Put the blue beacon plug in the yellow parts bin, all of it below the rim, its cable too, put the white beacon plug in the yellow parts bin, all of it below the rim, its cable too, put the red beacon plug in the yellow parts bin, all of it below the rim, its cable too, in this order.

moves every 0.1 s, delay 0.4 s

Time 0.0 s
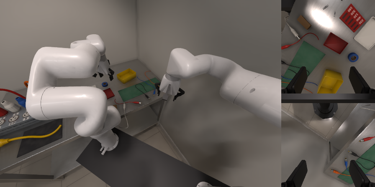C547 R545612349500600500410500543089e589551252 L439613398500600500410500543089e463551294

hold
L502501500500502500500
L506502500500505500496
L513503500500511500500
L521505501500518500495
L529508501500525500500
L535510501500531500496
L539511501500534500500
L542511502500536500496
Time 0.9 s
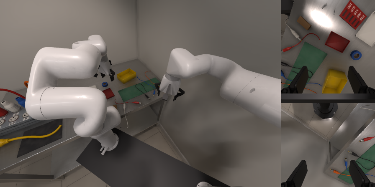C547 R545612349500600500410500543089e589551252 L442613398500600500415500552083e463551293

L542512502500536500500
L541511502500536500496
L541512501500536500500
L541511501500535499495
L541511501500535499500
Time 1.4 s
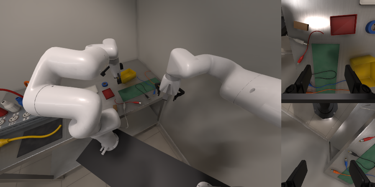C547 R545612349500600500410500543089e589551252 L461619399500600500456500590073e460551292

L541511502500536500496
L541511501501536500500
L541511502501535499496
L541511501500535499500
L541512502500536500496
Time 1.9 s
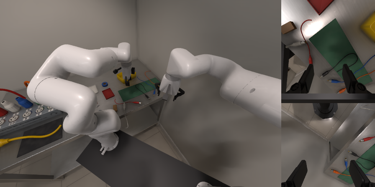C547 R545612349500600500410500543089e589551252 L482624399500600499519501598062e457550296

L542512501500536500500
L541512502500535500496
L541514502500536500500
L542514501501536499496
L541514501500535499500
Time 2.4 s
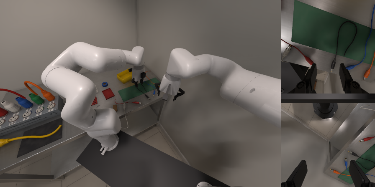C547 R545612349500600500410500543089e589551252 L503630400500600500573500568052e455549306

L540514502500535500497
L538513502501532500500
L532511500501527500500e503509527
L523507501500520499500
L514506501500513499500
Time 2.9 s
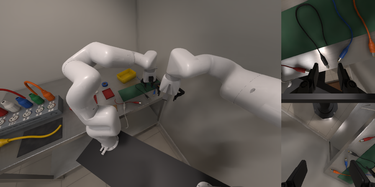C547 R545612349500600500410500543089e589551252 L524637401500600499599500511042e455550321

L508503500500508500500
L505501499
hold
hold
hold
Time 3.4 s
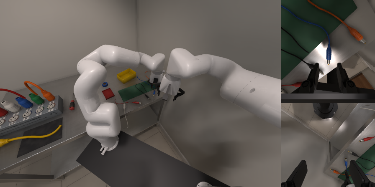C547 R545612349500600500410500543089e589551252 L536641401500600500596500473040e457555334

L500505500
L499512500
L499522501
L498528502
L499531501
L499528501
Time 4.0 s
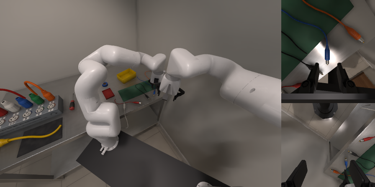C547 R545612350500600500410500543089e589551252 L537642401500600500596500472040e458555335

L501520499
L500511500501500499460
L500505500
L499503500
hold
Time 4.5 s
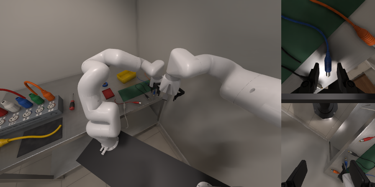C547 R545612349500600500410500543089e589551252 L537655402499600499596500472040e459558339

hold
hold
hold
hold
L500497500
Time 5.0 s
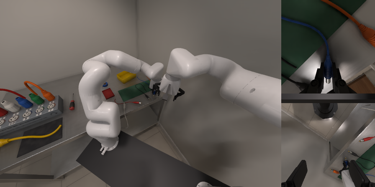C547 R545612349500600500410500543089e589551252 L537658402500600500596500472016e459558340

L500494500
L499487501
L497482501
L493476502500501500500
L490471503
L484465504500502500500
L480459505499503500500
L476456505499504501500
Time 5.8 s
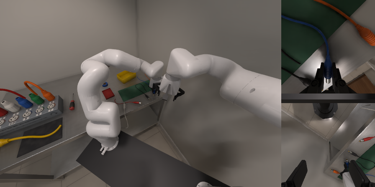C547 R545612349500600500410500543089e589551252 L536654402500600500596500472016e458557338

L472455507499504501500
L468454508500504500500
L466454509499504500500
L465454509499504501500
L464454509499504501500
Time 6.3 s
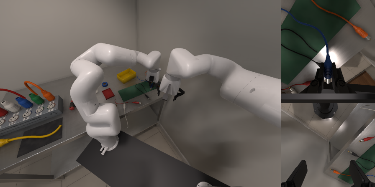C547 R545612349500600500410500543089e589551252 L528636404500600500595500467016e455552327

L465454508499505500500
L464453509500505500500
L465454509500505500500
L465456509499504501500
L464458510499504501500
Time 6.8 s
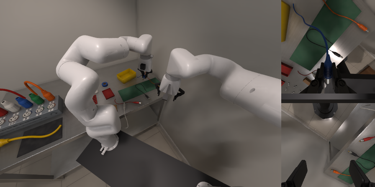C547 R545612349500600500410500543089e589551252 L511613408500600500592500460016e454550317

L463461510499505501500
L461465510499505500500
L460471510499505500500
L459478511499505500500
L458483511500505500500
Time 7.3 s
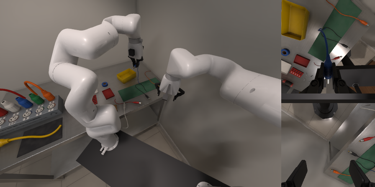C547 R545612349500600500410500543089e589551252 L494590412500600501588500453016e453549317

L457489510500506500500
L459493510500506501500
L463496509500505501500
L467498508500504500500
L473498506500503500500
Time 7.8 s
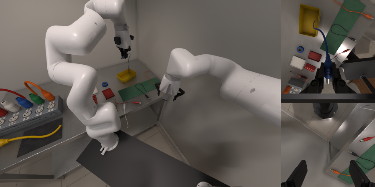C547 R545612349500600500410500543089e589551252 L473576417500600500583500445016e449550322

L479499506500503500500
L486499504
L491500502
L496500501500501501500
L498500500
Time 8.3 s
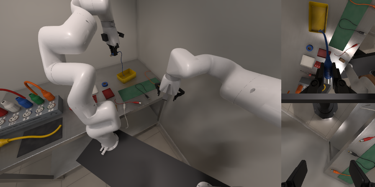C547 R545612349500600500410500543089e589551252 L456574421500600500578500438016e446551326

hold
hold
hold
hold
hold
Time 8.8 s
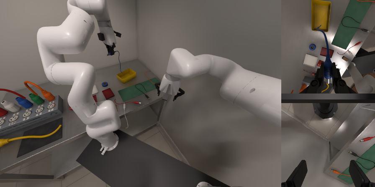C547 R545612349500600500410500543089e589551252 L451574422500600500577500436016e445552327

hold
hold
hold
hold
hold
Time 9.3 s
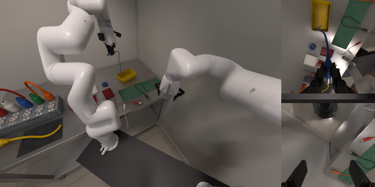C547 R545612349500600500410500543089e589551252 L451573422499600500577501436016e445552327

hold
hold
hold
hold
hold
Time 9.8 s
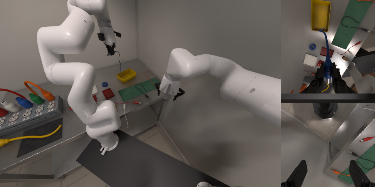C547 R545612349500600500410500543089e589551252 L451573422499600500577500436016e445552327

hold
hold
hold
hold
hold
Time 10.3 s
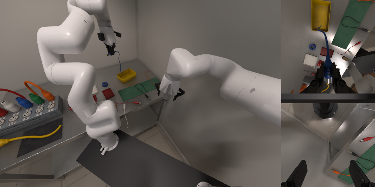C547 R545612349500600500410500543089e589551252 L451573422499600500577501436016e445552327

L502504499500500499500
L503511497
L503523498499503499500
L501533502499505499500
L499543507499508498500
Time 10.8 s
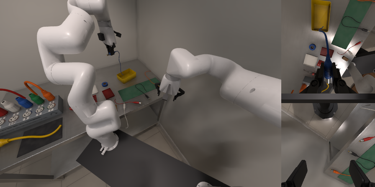C547 R545612349500600500410500543089e589551252 L451573422499600500577500436016e445552327

L498547510499509498500
L500546515499510498500
L503546521499510498500
L505543525500509499500e489507521
L507540528500508499500
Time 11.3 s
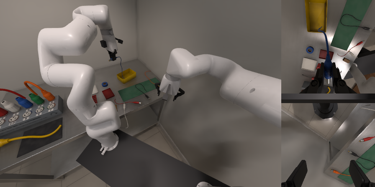C547 R545612349500600500410500543089e589551252 L452586423502600498572497431016e446550322

L509538530500508498500
L510538531500508498500
L512540530500509498500
L513540528500508498500
L513541525500508498500
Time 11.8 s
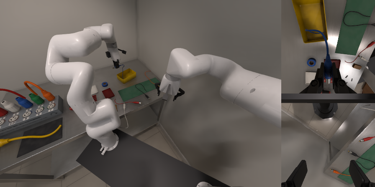C547 R545612349500600500410500543089e589551252 L454609433504600495560494420016e442553331

L513543521500507499500
L512543516500506499500
L510541510500505499500
L507538505
L504535502
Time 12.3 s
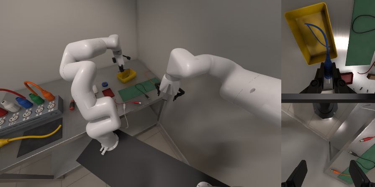C547 R545612349500600500410500543089e589551252 L459629448507600493548491413016e438562347

L502528501501500500500
L501522501
L501516500
L500510500
L500504500
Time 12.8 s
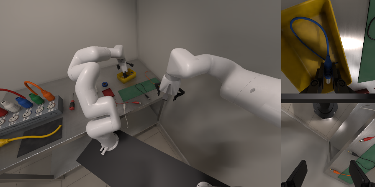C547 R545612349500600500410500543089e589551252 L464649453508599492541489410016e438568355

hold
hold
hold
L500500500500500500510
hold
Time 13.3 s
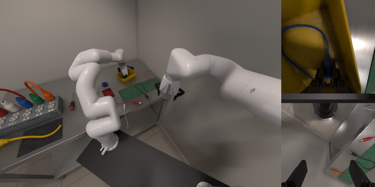C547 R545612349500600500410500543089e589551252 L464657453508599493541490410016e438569356

hold
hold
L500499500
L499493500
L499485501
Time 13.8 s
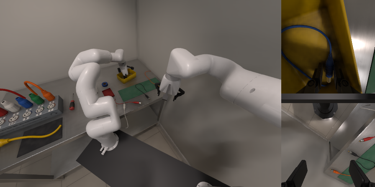C547 R545612349500600500410500543089e589551252 L464657453508599493541490409026e438569356

L498471503
L498460503
L498452502
L499451501
L500461501
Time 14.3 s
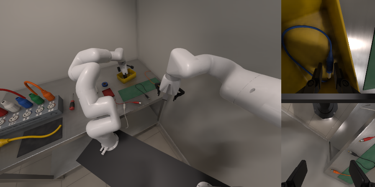C547 R545612349500600500410500543089e589551252 L464653453508599493541490409026e438569355

L500473500
L500489499
L499496500
hold
hold
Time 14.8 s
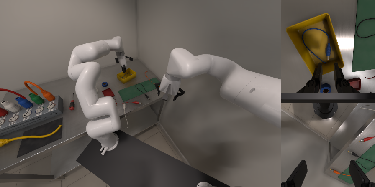C547 R545612350500600500410500543089e589551252 L463631454508599493541491409026e439566353

hold
L501501494500498500500
L501501486500494501503
L503500473500489502500
L503500460500484502500
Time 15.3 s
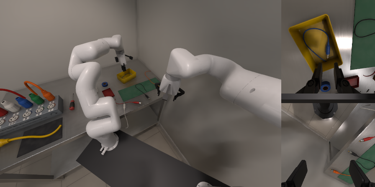C547 R545612349500600500410500543089e589551252 L463629454508599493541490409026e440567353

L504502446500479502500
L504502438500475503503
L506503432500473503500
L506503431500473503500
L505505429500473503500
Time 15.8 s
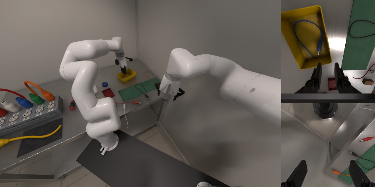C547 R545612349500600500410500543089e589551252 L464630441507600494557491418029e441559343

L506505430500473503504e534502426
L506508432500473502500
L505511436500474502500
L505516437500475502500
L505517442501478502503
